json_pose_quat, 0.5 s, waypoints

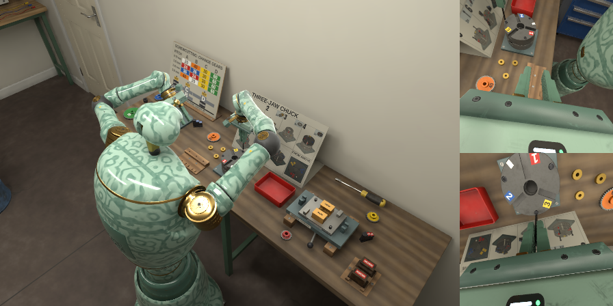R 533 6 163, -1 0 -100, -2 100 0, 5. L 397 230 231, 0 -71 -70, -100 0 0, 22. Base. Camera -298 -771 1212, 49 51 -71, 70 -72 -3
{"right": {"position": [0.533, 0.006, 0.163], "rotation": [0.003, 0.010, -1.000, 0.000], "gripper": 0.005}, "left": {"position": [0.397, 0.230, 0.231], "rotation": [0.272, 0.654, -0.651, 0.273], "gripper": 0.022}, "base": [0.000, 0.000, 0.000]}

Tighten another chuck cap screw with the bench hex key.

{"right": {"position": [0.531, 0.005, 0.148], "rotation": [0.002, 0.009, -1.000, 0.000], "gripper": 0.000}}
